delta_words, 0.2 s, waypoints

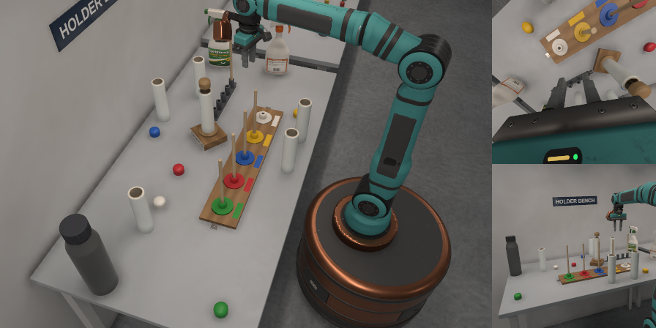R 17 844 1240, 0 100 -1, -57 0 -82, 31. Base. Camera 1145, 1 74 67, 100 -1 0

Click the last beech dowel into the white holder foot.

R left 19 up 4 away 67 tipaway 0 B500500500
